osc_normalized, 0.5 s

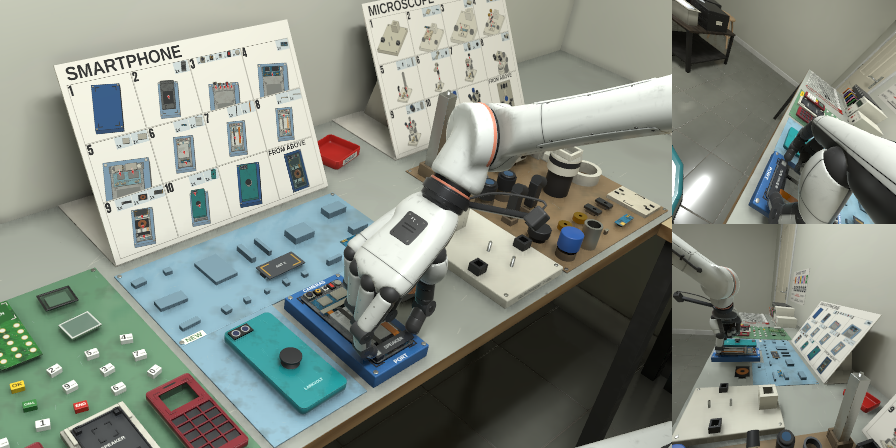R 349 347 39, -1 0 -100, -35 94 0, 37, tips 21 26 167, 21 107 168, 9 62 105, -14 57 94, -30 56 84. Base. Camera -299 764 740, 74 -36 -57, -36 -93 11

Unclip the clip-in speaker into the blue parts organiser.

[-0.001, -0.001, -0.025, 0.000, 0.000, 0.000, 0.53, 0.006, 0.025, -0.029, 0.009, -0.022, -0.023, -0.006, -0.003, 0.003, 0.000, 0.006, 0.005, 0.000, 0.000, 0.000, 0.000, 0.000, 0.000]
